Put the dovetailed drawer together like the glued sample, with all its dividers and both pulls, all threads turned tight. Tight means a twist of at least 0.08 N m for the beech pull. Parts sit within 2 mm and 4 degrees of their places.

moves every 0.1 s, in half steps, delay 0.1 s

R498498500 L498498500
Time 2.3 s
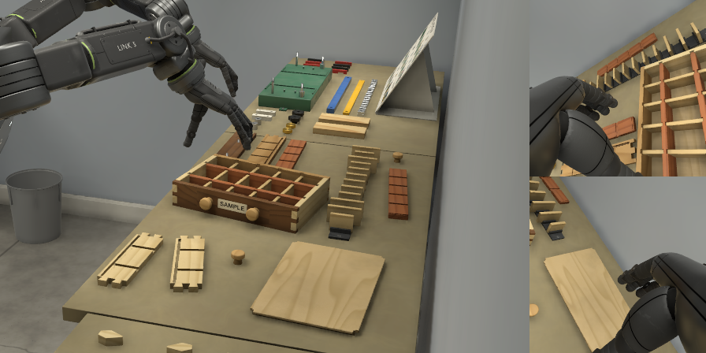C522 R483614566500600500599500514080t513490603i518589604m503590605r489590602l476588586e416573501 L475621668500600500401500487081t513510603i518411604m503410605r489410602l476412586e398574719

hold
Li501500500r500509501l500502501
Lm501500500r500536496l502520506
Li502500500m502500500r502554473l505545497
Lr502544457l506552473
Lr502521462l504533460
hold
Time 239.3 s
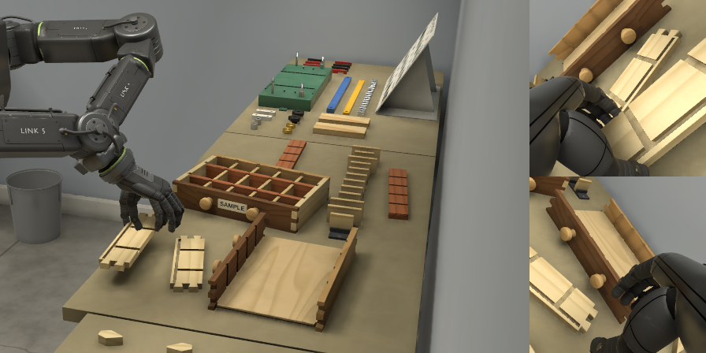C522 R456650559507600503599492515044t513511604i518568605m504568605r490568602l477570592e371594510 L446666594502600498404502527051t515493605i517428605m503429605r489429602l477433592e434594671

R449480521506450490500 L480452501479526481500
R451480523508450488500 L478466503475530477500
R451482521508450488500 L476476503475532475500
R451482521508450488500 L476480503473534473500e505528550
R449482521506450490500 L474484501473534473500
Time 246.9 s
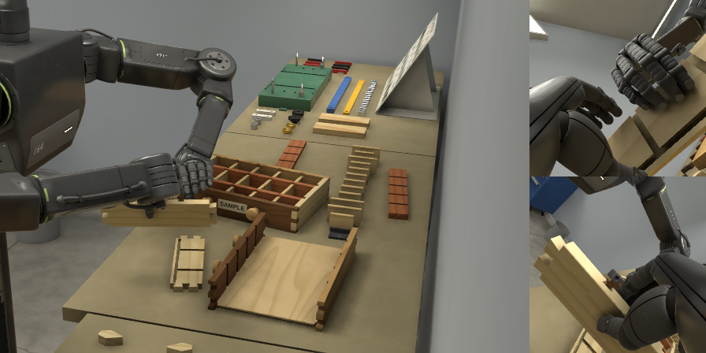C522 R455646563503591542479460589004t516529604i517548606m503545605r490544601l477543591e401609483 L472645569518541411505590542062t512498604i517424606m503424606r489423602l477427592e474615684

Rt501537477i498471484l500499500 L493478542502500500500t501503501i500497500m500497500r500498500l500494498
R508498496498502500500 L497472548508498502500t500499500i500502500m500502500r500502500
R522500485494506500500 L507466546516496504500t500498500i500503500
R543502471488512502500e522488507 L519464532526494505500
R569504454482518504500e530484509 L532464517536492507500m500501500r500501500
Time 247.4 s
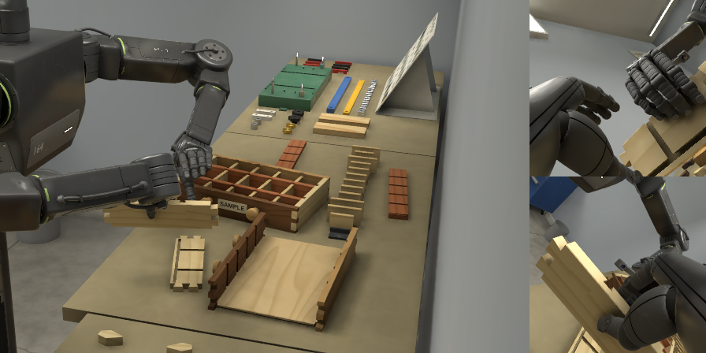C522 R456646562503591541480460590004t516529604i518548606m502545605r490544600l477542591e402609483 L472641576519545412503589546073t513503604i517418605m503417605r489417602l477418589e471611693

R588506440476522507500t500537477i498471483r500499500l500499500e544478515 L540466505542492507500
R602508429472526507500 L544466497546490509500
R610508423468528507500 L546468495546490509500
R612508421468528507500 L548474495548492509500
R612510421468528509500t499537477l501498499 L552484497548496507500
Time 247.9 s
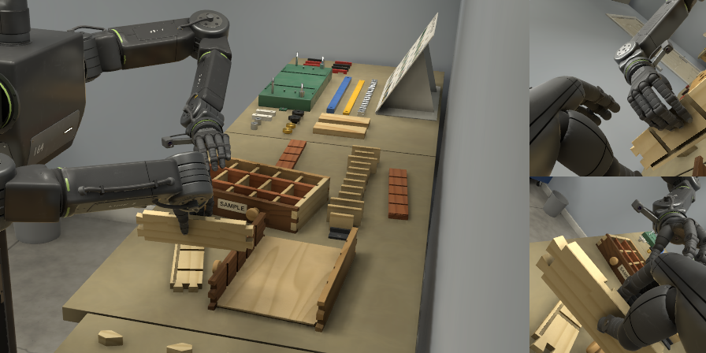C522 R474648550504597526495475597004t516529604i517548606m502545605r489544601l477542592e409605486 L480635578520568430495572569072t513503604i517418605m503418605r489418602l477418589e470593693

R612510423468528509500e575480542 L556500498546502505500
R604516431472526507500e571482544 L562516500544510505500
R588522442474522505500 L566534502542518503500
R565528458480518503500 L570546504542522503500
R539528473 L570554504542524503500
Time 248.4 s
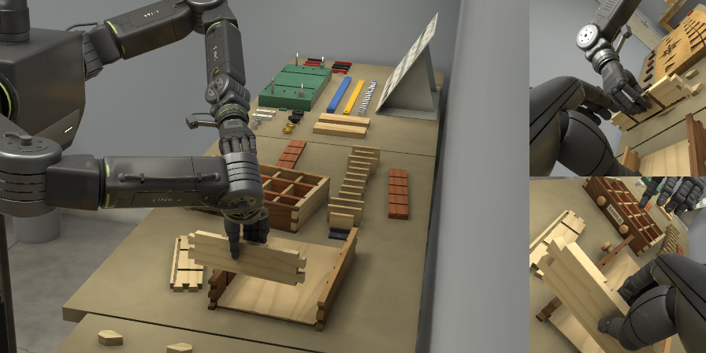C522 R496651535500600506514494599004t515529604i517548606m502545605r489544601l477541591e423602494 L492637578515588455496546589072t513503604i517418605m503418605r489418602l477418589e471578684

R518522486t498537477m502485491r501499500 L570556504542526503500
R506512494 L568558504542526503500e530552433
L568558504540526503500e528550421
L568560504540526505500e524550409
R498498502498500500500 L566556502540526503500
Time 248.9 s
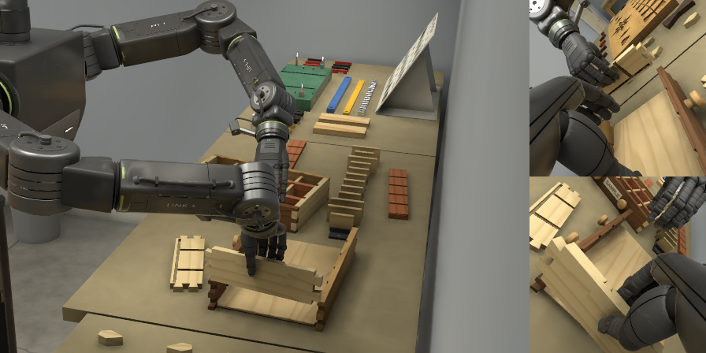C522 R501655531500600500519500598005t515529604i517547606m504545605r490544601l477541591e427603497 L507649580507598481512518598072t513503604i517418605m503418605r489418602l477418589e477587673

L562552502536524503500
Rt497538477m500486491l502499500 L550542503530520501500
L534530503522514501500
L520518501516508500500
hold
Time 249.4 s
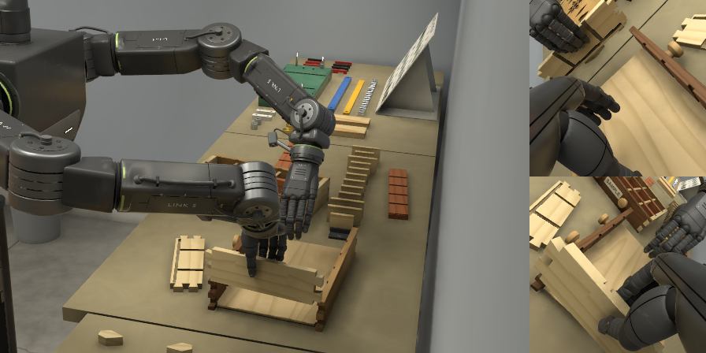C522 R502655530500600500519500598005t514529604i517547606m504545605r490544601l477542592e427603497 L519659581502600504528496596072t513503604i517418605m503418605r489418602l477418589e479595654

hold
L500500504
hold
hold
R498512502502498498500 L498514502t500496500i500503500m500502500r500503500l500502501
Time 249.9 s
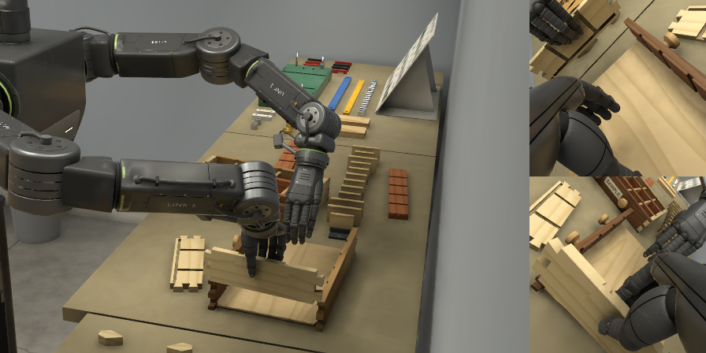C522 R502655531500600500519500598005t514528604i517547606m504545605r490544602l477542592e427603497 L521661581502600508529492595072t513503604i517418605m503418605r489418602l477418589e479596651

R498528502t497538477i498472483l503497499 L498532502t500491500i500508500m500508500r500509500l500507503
R498552502506494496500 L498558502t500494500i500510500m500511500r500510500l500509503
R498568504506492496500 L498578502t500495500i500505500m500505500r500505500l500504502
R498572504506492496500e510538514 L496576502t500496500i500504500m500504500r500503500l500503500
R500562506 L496564502t500489500i500504500
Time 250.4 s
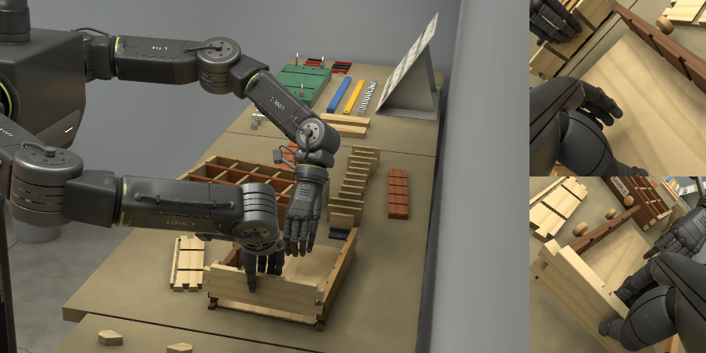C522 R502664531502600503515497599005t513528604i518546605m504545605r490545602l478542592e427608497 L521670581502600508529492595055t513495604i517427605m503427605r489427602l477425592e479601649

R500544506 L496542504t500498500i500502500
R498530506 L498524504t500492500i500504500m500503500r500501500
L498510504t500503500i500499500m500501500
R498506502500500500500
R500502502 Li501498500
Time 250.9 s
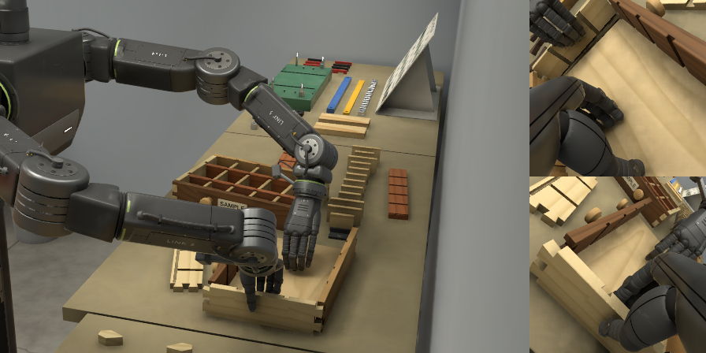C522 R502672531503600504514496599005t513527604i518546605m504545605r490545602l478542592e429612499 L521676581503600507529493595046t513489605i517431605m503429605r489429602l477427591e479607648

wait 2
Lm500500501
R498498500 Li500498501
R498498498496504502500
R498500496494506504500 Li500497501
R498500494492508504500i498474485m500487493r500499500l502497498
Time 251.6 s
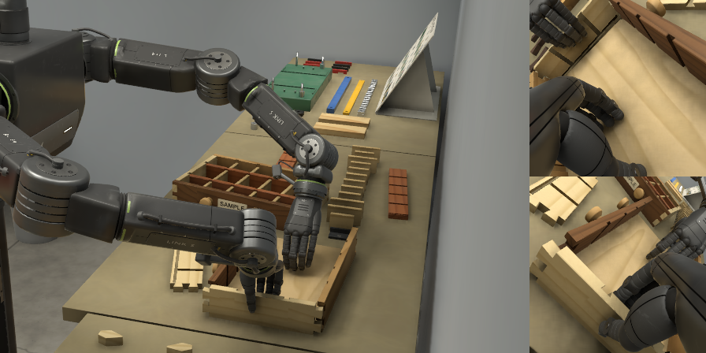C522 R502672531502600503515497599005t513527604i518546605m504545605r490545602l478542592e429612499 L521676581502600506529493595050t513492605i518430606m504429605r489429602l477427591e479607648

R498500494494508504500
Li501497500m499501500
hold
hold
hold
R502498512498504500500 Li500497499
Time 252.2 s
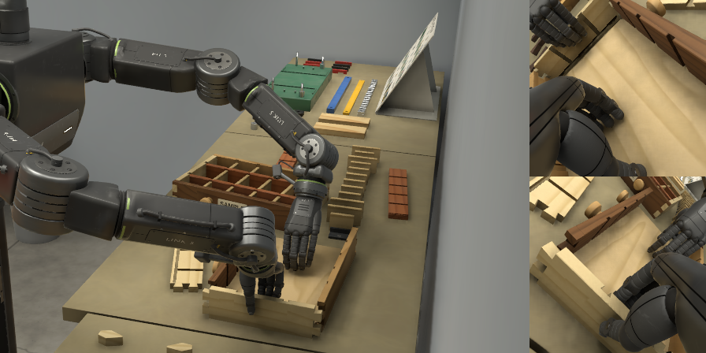C522 R501672530500600500519500598005t512527604i517546605m503545605r490545602l477542592e428611499 L521676581502600506529493595050t513492605i518430606m503429605r489429602l477427591e479607648

R505498520496508500500
R507500522
R504500518 Lm500501501
Li500496501
R502498508
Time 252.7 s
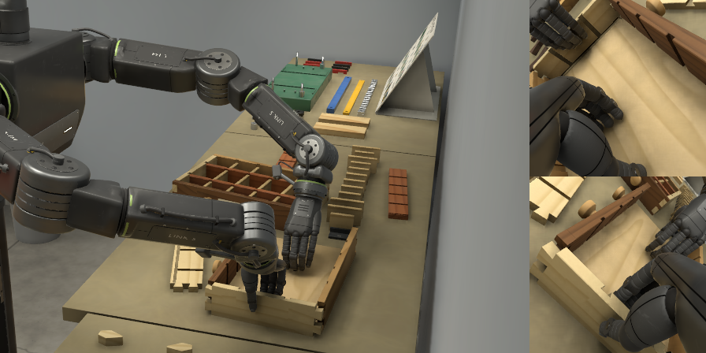C522 R502672533500600498522502598005t512527604i517546605m503545605r490545602l477542592e429611499 L521676581502600506529493595050t513492605i518430605m503430605r489429602l477427591e479607648

Lm501500501
R502500504
R500500506500498500500
R498498508500494500500 Lm501501501
R498498508
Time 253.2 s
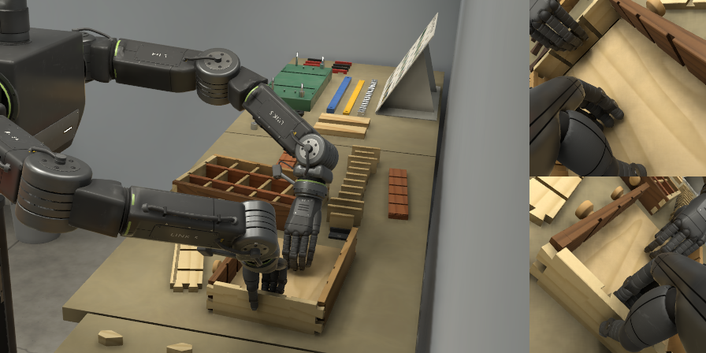C522 R503672534500600498522502598005t512527604i517546605m503545605r490545602l477542592e429611499 L521676581502600506529493595050t513492605i518430605m503429605r489429602l477427591e479607648

R496498508
Rt499539477i498473484m501486492r500498500l501498499
R496500506
R500500506
R502500504500500500500 Lm500500501
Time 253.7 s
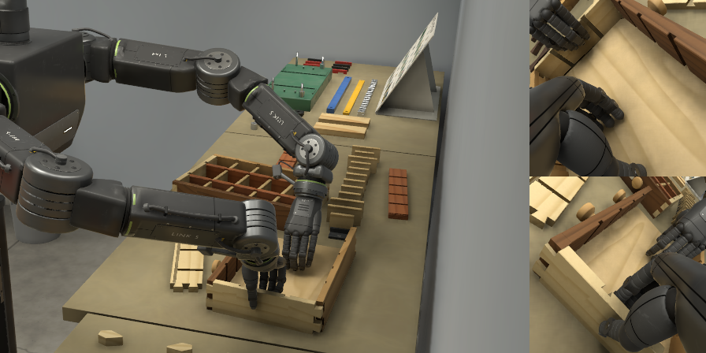C522 R502672535500600499520501598005t513527604i517546606m505545605r490544602l477541591e430611500 L521676581502600506529493595049t513492605i518430605m503430605r489429602l477427591e479607648

R504498504
Li499495500
Rm499487493r500498499
hold
hold
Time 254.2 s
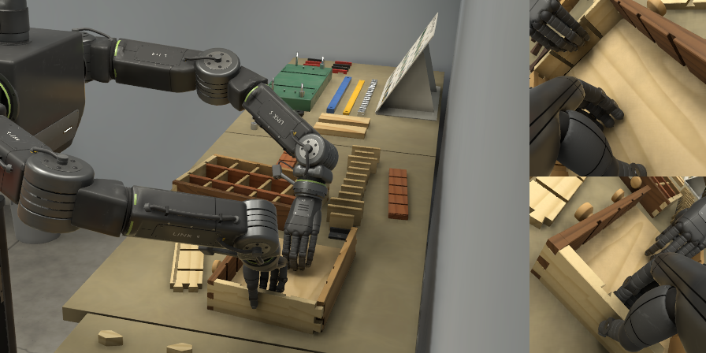C522 R503672535500600499520501598005t513527604i518546606m505545605r490544602l477541591e430611500 L521676581502600506529493595050t513492605i518430605m503430605r489429602l477427591e479607648

R498500502
hold
R496500504 Lm501499501
R494498504
hold
R494500504 Li500496500
R498500502
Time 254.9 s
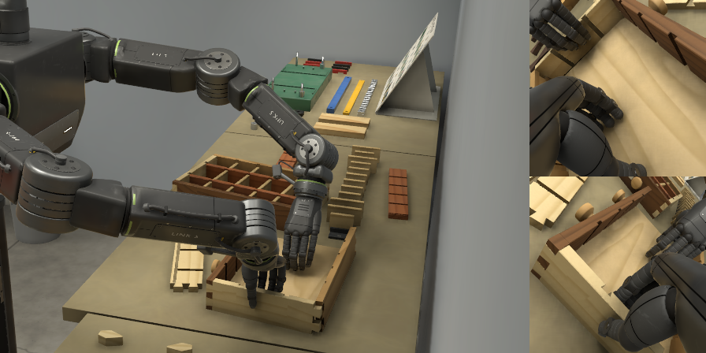C522 R502672535500600499520501598005t513527604i518546606m505545605r490543602l477541591e430611500 L521676581502600506529493595050t513492605i518429605m503430605r489429602l477427591e479607648

R500500502
R504498500
R506498500 Li500497500
R506498500
R506500500
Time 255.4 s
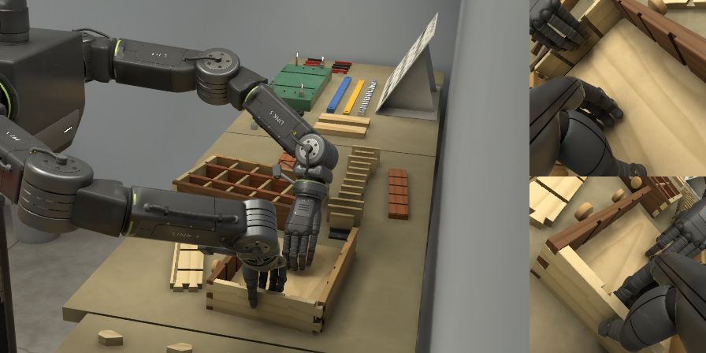C522 R503672535500600499520501598005t513527604i518546606m505545605r490543602l478541591e430611500 L521676581503600506529493595050t513492605i518429605m504429605r489429602l477427591e479607648

hold
R504500500498500500500
R502498500
R500498502 Li500498500
R498498502
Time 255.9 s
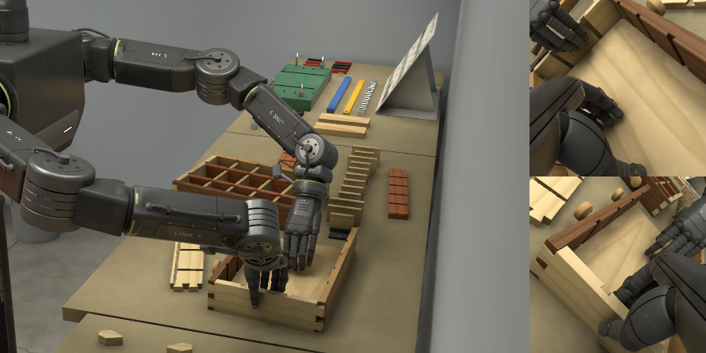C522 R503672535500600498520502598005t513527604i518546605m505545605r490544602l478541591e431611501 L521676581503600506529493595050t513492605i518429605m503429605r489429602l477427591e479607648

R496500502m499486492r501497499l501499500
hold
Lm500499500
Li500498500
Li500499500
hold
L496508504502502500500
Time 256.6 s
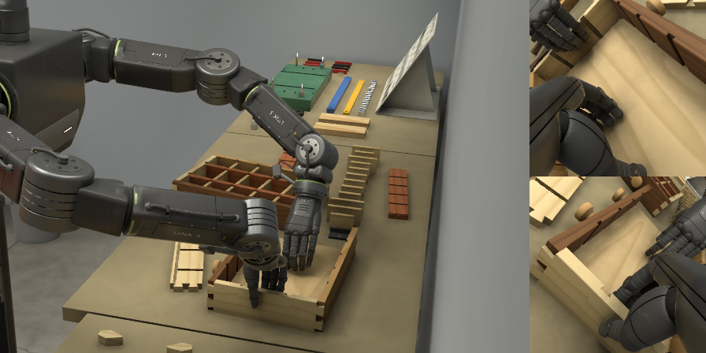C522 R503672535500600498520502598005t512527604i518545605m503545605r490544602l477542592e430611500 L521676581502600506529493595050t513492605i518428605m503429605r489429602l477427591e479607648

hold
hold
hold
Li500501500m500500501
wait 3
R500500504
R502500508500498500500 Lm501499501
R502500510 Li501501501
R502500510
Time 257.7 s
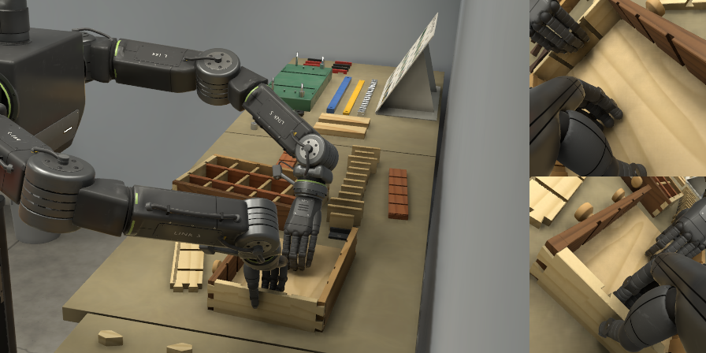C522 R503672536500600498520502598005t512527604i518545605m503544605r490544602l477542592e430611500 L521676581502600506530494595050t513492605i517429605m503430605r489429602l477427591e479607648

R500500508
R500500506t500540477i497475484m501488492
Lm500499501
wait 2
Rt498522491i498487494m501494497r500498499l500499500 L496500504i501501500
Rt500501500i499500500m501500500r500501500l500501500 L496486504
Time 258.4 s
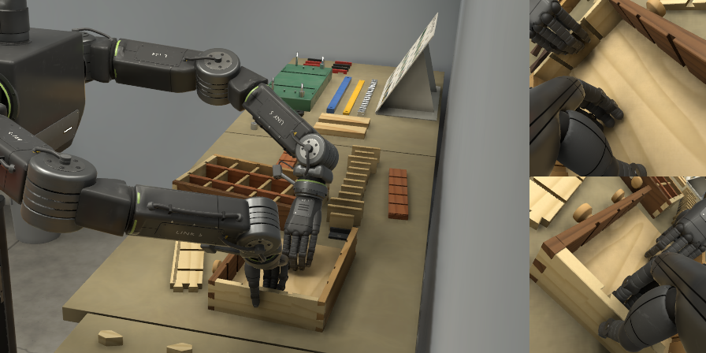C522 R503673536500600498520502598005t512526604i518545605m503544604r490544602l478542592e431611501 L521676581502600506530494595050t513492605i518429606m504430605r489429602l477427591e479607648

Rt500499500i501501500m500501500 L496458504
Rt500499500i503502500m500502500r500502500l500502500 L498428504500498498500m500499500
Rt500499500i502502500m499502500r500503500l500503500 L498400502498498496500i499500500m500500499
R496496502t500499499i501503500m500503500r500503500l500503500 L496386502496496494500m500501499
R498482502t500495499i500509500m500510500r500511500l500510500e502488502 L494384504494496494500
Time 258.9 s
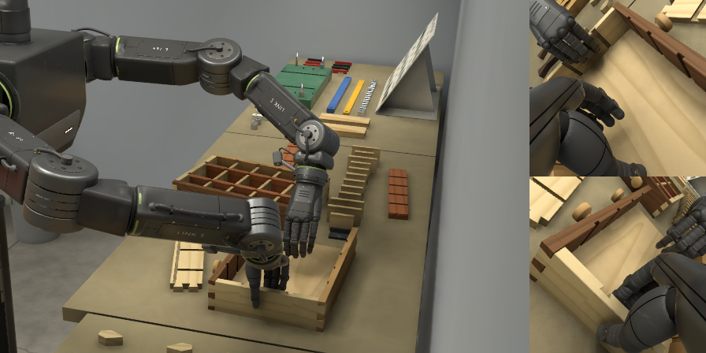C522 R504673537500600498519502598011t513523605i518547605m503546605r490545602l477544592e431611501 L521667581503600506529493595050t513492605i518430606m504429606r489429602l477427591e479600651

R498466502t500490499i500514500m500514500r500514500l499518500e502480500 L494396504494496494500
R498448502t500487500i499517500m500515500r500517500l499518501e502472498 L496418504494496496500
R498436502t500492500m500513500r500511500l500515500e498470496 L496442502
R498440502r499509500l501510499e500474498 L498468502
R498450502i500503500e500476500
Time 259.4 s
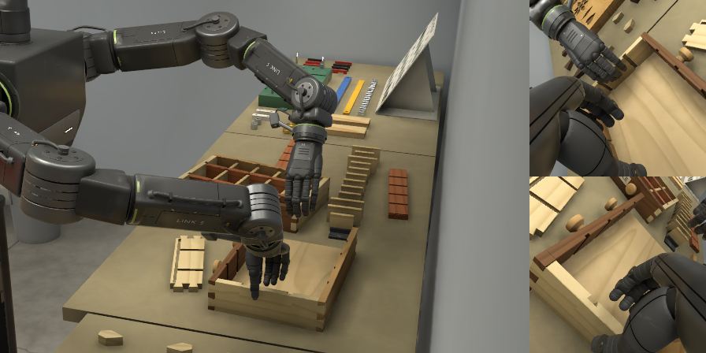C522 R504666537500600498519502598040t513511604i518565605m503563605r490564602l476564593e430607500 L521648581507600503526495596050t513492605i517430606m504429605r489429602l477427591e478589657

R498470502i500501500l500503500e502488502
hold
hold
hold
hold
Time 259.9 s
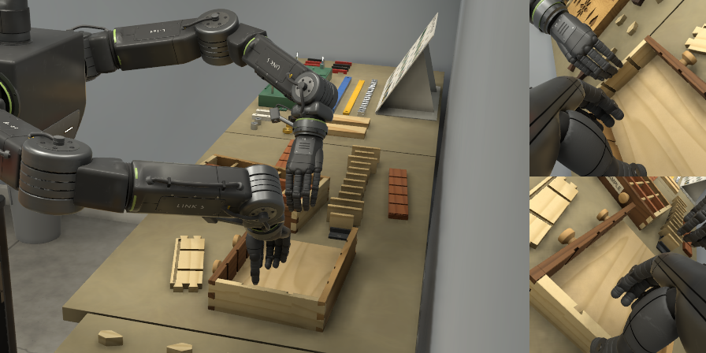C522 R504660537500600498519502598044t513511604i518567605m503567605r489568602l477570592e430604499 L521646581507600503526496596050t513492605i517430606m504429605r489429602l477427591e478588657

hold
R498498502 L496498502
L496496498494500498500
L496488490482498500500e500506512
L495476480462494501500e503512530
L501458474440488502500e501516550
L511436476422476500500e498526576
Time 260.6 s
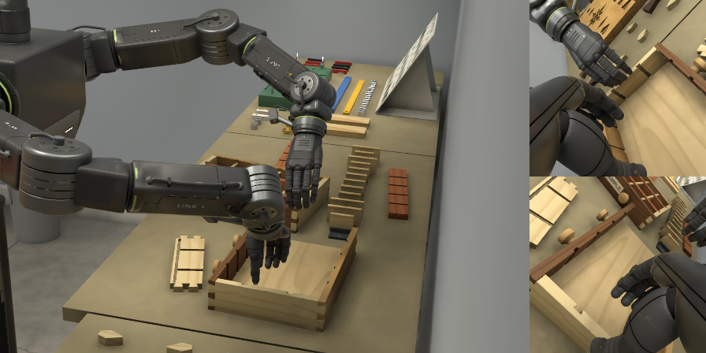C522 R504660537500600498519502598044t513511604i518567605m503567605r489568602l477570592e430604499 L521644578507599490524508597050t513492605i517430606m504429605r489429602l477427591e478588659

L530412491408460498500e495534594
L555396521406440497500e485540612
L578392566414418498500e473542627
L593410618430400504500e460542635
L589446668454390515500e448544637
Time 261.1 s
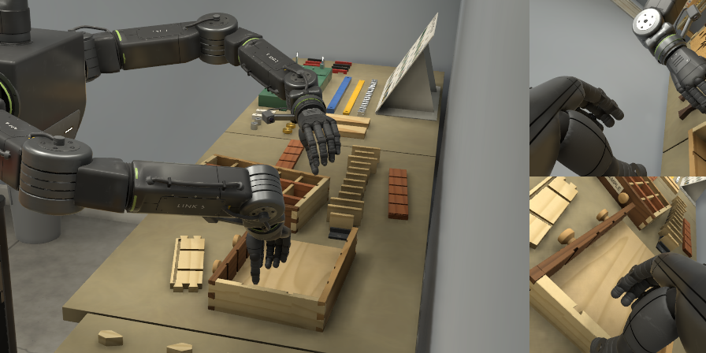C522 R504660537500600498519502598044t513511604i518567605m503567605r489568602l477570592e430604499 L530625579523577440493563578050t513492605i517430606m504429605r489429602l477427591e476593679

L564496704485390530500e432544640
L522542723511398544500e421538630
L472576725534416557500e413530620
L424594710548438565500e409520606
L387596685552460569500e410510590
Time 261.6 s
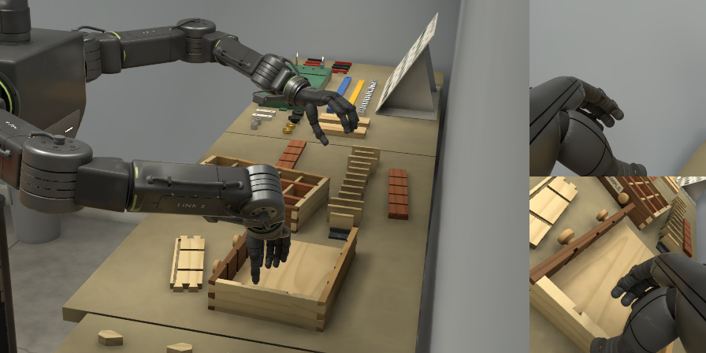C522 R504660537500600498519502598044t513511604i518567605m503567605r489568602l477570592e430604499 L539628621542583463432556547050t513492605i517430606m504429605r489429602l477427591e462601707

L364584654552478567500e416504574
L361568622546490561500
L378548591537500551500
L408530561527502537500
L443514534515504524500
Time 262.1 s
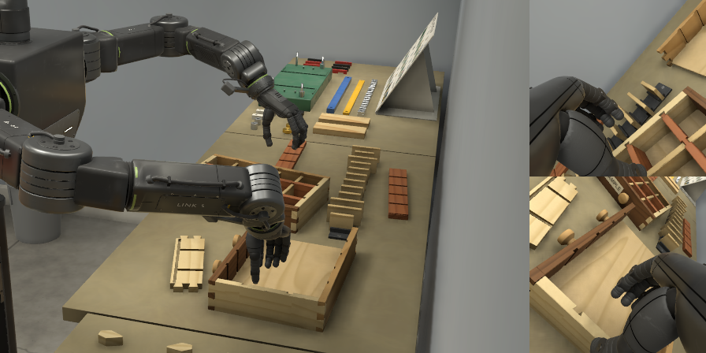C522 R504659537500600498519502598044t513511604i518567605m503567605r489568602l477570592e430604499 L513643649507600495412508547050t513492605i517430606m504429605r489429602l477427591e445602722

L472506515
hold
L496500502502500502500
hold
hold
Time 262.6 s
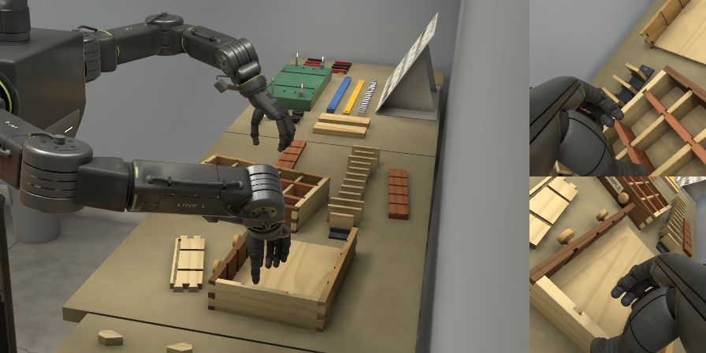C522 R504660537500600498519502598044t513511604i518567605m503567605r489568602l477570592e430604500 L508645652499600500412500548050t513492605i517430606m504429605r489429602l477427591e442602724

L502500492500504500500t500497500i500503500m500503500r500503500l500505500
L506504484500510500500t500495500i500504500m500505500r500505500l500506500
L513510468500520500500i500504500m500505500r500505500l500506500
L519518451500530500500t500495500i500505500m500505500r500505500l500506500
L526522439500540498500t500496500i500505500m500505500r500505500l500506500
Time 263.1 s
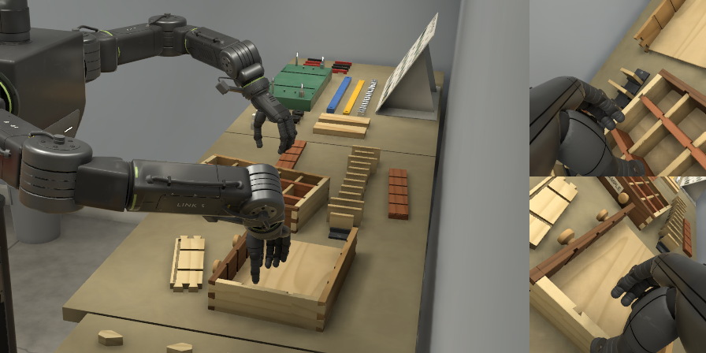C522 R504659537500600498519502598044t513511604i518567605m503567605r489568602l477570592e430604500 L510646649499600500416499554041t513488605i517434606m504434605r489434602l477433591e444602723

L530526429500546498500t500496500i500506500m500505500r500505500l500506500
L532528425500550498500t500496500i500506500m500505500r500505500l500506500
L534528423500552500500t500496500i500506500m500505500r500505500l500505500
L534528423498552500500t500496500i500507500m500505500r500505500l500505500
L534528423498552498500t500495500i500507500m500505500r500505500l500505500
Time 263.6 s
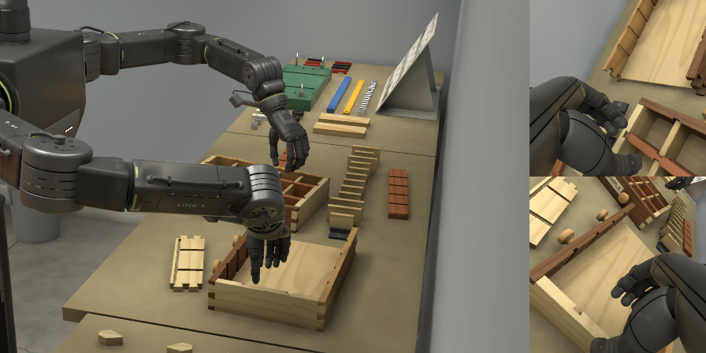C522 R504660537500600498519502598044t513511604i518567605m503567605r489568602l477570592e430604499 L516652635499600501439499579027t513482605i517443606m504442605r489441602l477442591e456604714

L534528423498550498500t500495500i500507500m500505500r500505500l500504500
L532528423500550498500t500495500i500507500m500505500r500505500l500505500
L532528423500550498500t500495500i500507500m500505500r500505500l500504500
L532528423500550498500t499495500i500507500m500505500r500505500l500504500
L530526429500548498500t499495500i500506499m500505500r500505500l500504500
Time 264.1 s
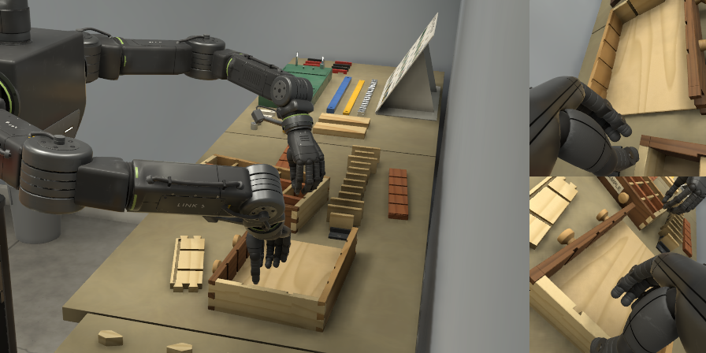C522 R504660537500600498519502598044t513511604i518567605m503567605r489568602l477570592e430604499 L524658620499600501470499596011t513475605i517453606m504449605r489449602l477449591e468609698

L528524435500544498500t500495500m500505500r500505500l500504500
L521518449498534498500t500494500m500505500r500505500l500504500
L513512464498524500500t500494500m500505500r500505500l500504500
L505506480t500494500
L500500492500506498500t500495498i500502499m500502499
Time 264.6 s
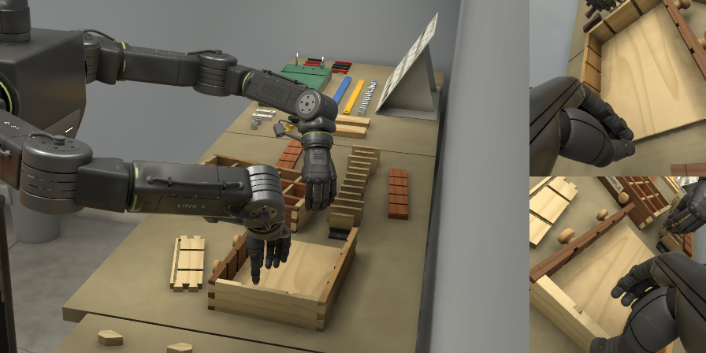C522 R504660537500600498519502598044t513511604i518567605m503567605r489568602l477570592e430604499 L529662608499600500496500600000t512468605i517458605m504457606r489456602l477455592e475614681

L498498498500502498500t502482492i499510496m500505497
Lt503477489i499513495m500507497
Lt502487495i499508497m500504498
Lt501498500i500503499m500501500
L498506500t501499500m501500500
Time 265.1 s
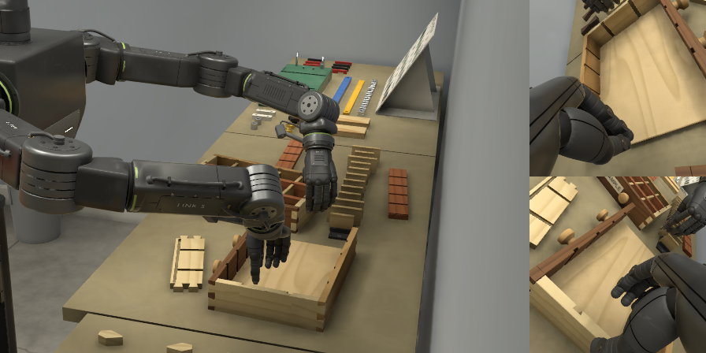C522 R504660537500600498519502598044t513511604i518567605m503567605r489568602l477570592e430604499 L530662608500600500498500600000t511463604i517458605m503459605r489458602l477456591e476614680

L498516500t501498499i501501500
L498534500t501497499
L498552502m500501500e502520486
L498564502t501497498
L498568502
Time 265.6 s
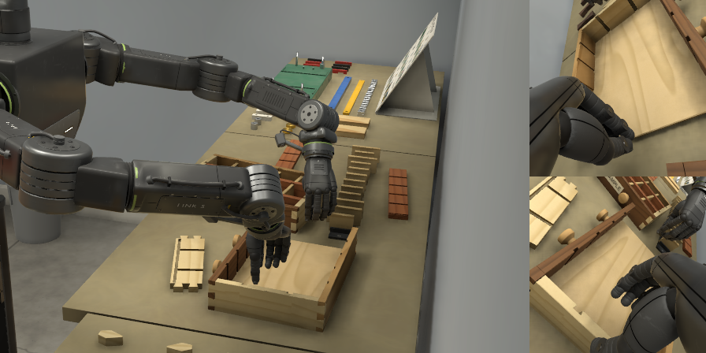C522 R504660537500600498519502598044t513511604i518567605m503567605r489568602l477570592e430604499 L530668608500600500498500600000t512465604i518458606m504459605r489458602l477456591e475616679

L496560498m500501499
L494544494
L494526488t500496499
L491512480
L489502472
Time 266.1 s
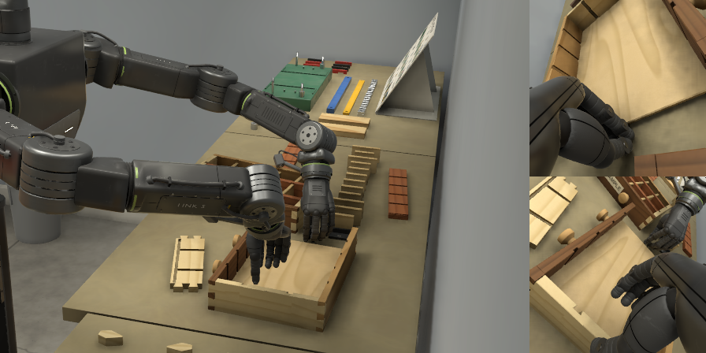C522 R504660537500600498519502598044t513511604i518567605m503567605r489568602l477570592e430604499 L529679606500600500498500600000t512465603i518458606m504459605r489458602l477456591e475621677

L487500468
L487498472
L491498480
L494498490
L498498500
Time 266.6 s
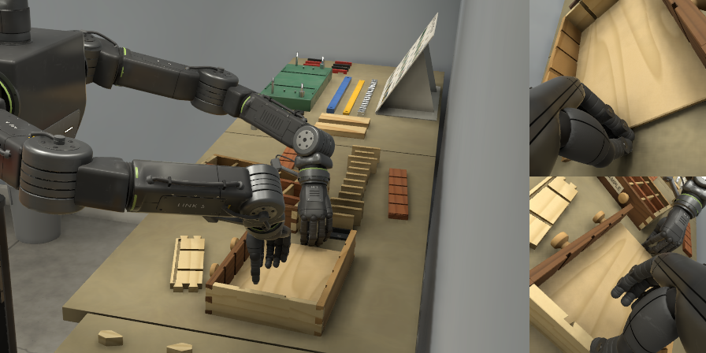C522 R504660537500600498519502598044t513511604i518567605m503567605r489568602l477570592e430604499 L528679601500600500498500600000t512465604i518459605m504459605r489458602l477456591e475622674

L498498506
hold
hold
hold
hold
R494498504500504500500t500495500i500506500m501506500r500505500l500505500 L498488502
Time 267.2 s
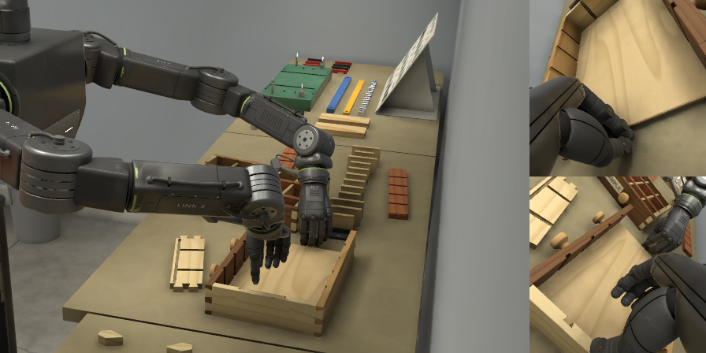C522 R504660537500600498519502598044t513511604i518567605m503567605r489568602l477570592e430604499 L528679602500600500498500600000t512465604i518458606m504459605r489458602l477456591e475622674

R488498508500510500500t500489500i500511500m501511500r500511500l500508499 L498476502
R480498515500522500500t500484500i500516500m501516500r500514500l500511497 L498452500
R471498523500532500500t500484499i500515499m500516500r500513500l501510496 L498432500e508466504
R463500531500540500500r500509500 L498418500e508456506
R457500535502546498500r500507500l500507497 L496416502
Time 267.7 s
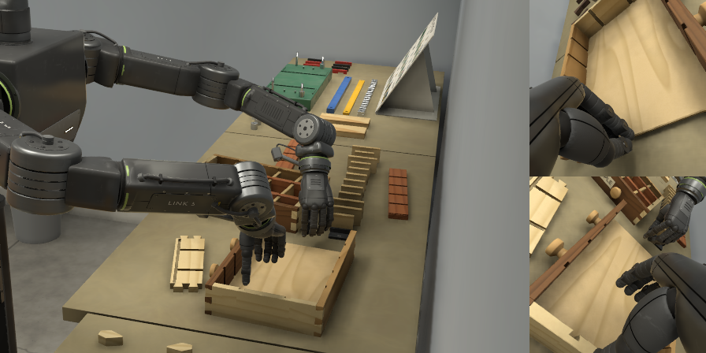C522 R501660539499600498532502595079t513493604i518586605m504586605r489584603l477582589e427603496 L528671602500600500497500600000t512465604i518458606m504459605r489458602l477456591e476619675

R455500539502548498500t500498500l499504498 L496428502
R455500539502550498500i500501500 L498448502
R455500539502550500500e470462483 L498470502
R453500539502552500500
R453500539502552500500 Li499502499
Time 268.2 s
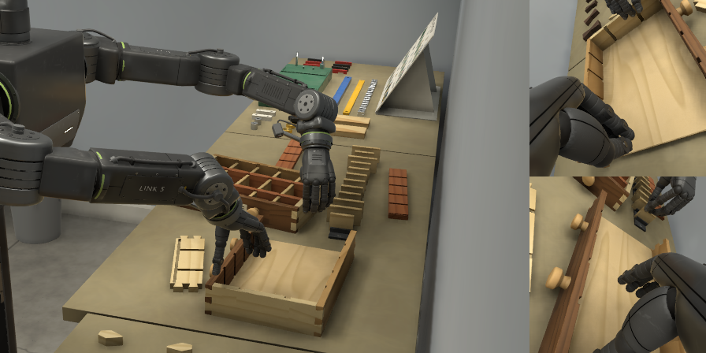C522 R492660547500600498562502578080t513490603i518589604m503588605r489590603l476587586e419598491 L528660602500600500498500600000t512465604i518458606m504459605r489458602l477456591e477612677

R453498539502552500500
R453500541502550500500 L498498500t501496499
R453500541502550500500
R455500541502552500500
R455500539502552498500
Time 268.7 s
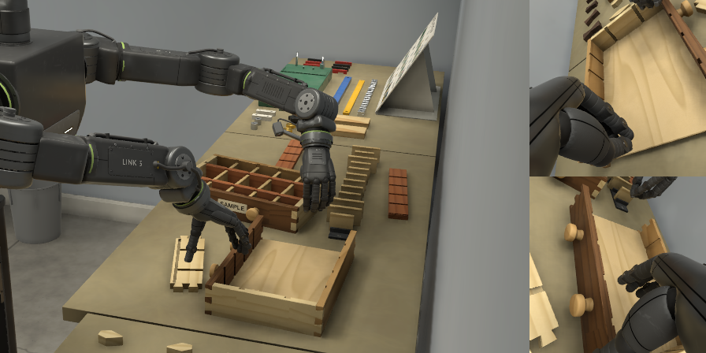C522 R483661554499600498586502552080t513490603i518588604m503588605r489590603l476587586e416592490 L528659602500600500498500600000t512465604i518457605m504459605r489458602l477456591e477612677

R457498539502552498500
R457500537502552498500
R459508535502548498500
R463520533502544498500
R471536527500534498500e539528523
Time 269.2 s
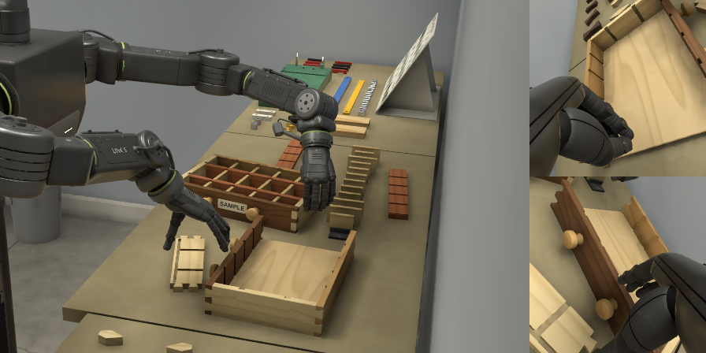C522 R474661562500600500598500518080t513490603i518588604m503588605r489590603l476587586e419596491 L528659602500600500498500600000t512464604i518457605m504459605r489458602l477456591e477612677

R478550519500526500500e535532521
R486554512
R492546506
R494530502
hold
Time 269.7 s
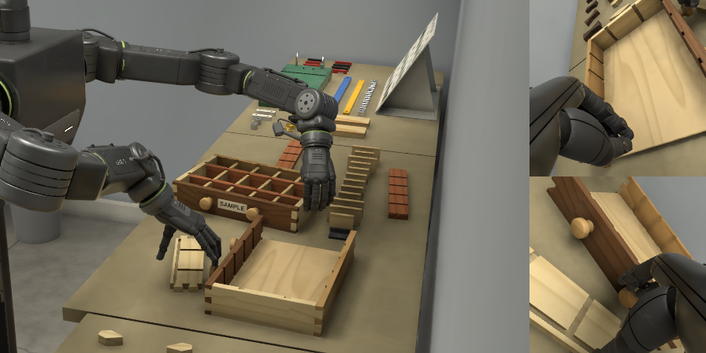C522 R471670565501600500600499504080t513490603i518588604m504590604r489590602l476587586e425602495 L528659602500600500498500600000t512464604i518457605m504459605r489458602l477456591e477612677

Rm498497502r501498500
Rr501497500
Rm498496502r501496501
Rm497495501
Rm497495501r501496502 Lt501497499
Rm496494501r502495502
L498498496
